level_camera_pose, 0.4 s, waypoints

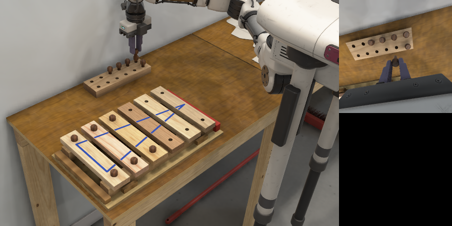R -88 860 1434, 0 100 0, 72 0 70, 19. Base. Camera 994, 3 63 78, 100 -4 0
R478715608500600500572500570019 B500500500

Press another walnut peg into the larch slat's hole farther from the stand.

R485707585500600500572500570000
